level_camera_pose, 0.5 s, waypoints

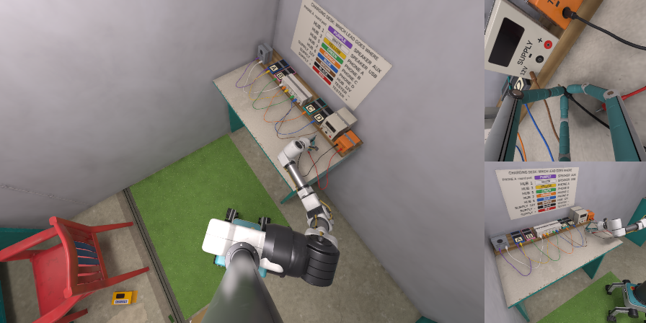R 439 1108 575, 61 62 50, -48 78 -39, 8, tips 0 -9 198, 10 4 200, -10 4 199. Base. Camera 1142, -1 93 36, 100 1 0
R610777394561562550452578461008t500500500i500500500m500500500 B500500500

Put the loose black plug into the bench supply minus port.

R612773394564562546451579463000i496500499m504500499
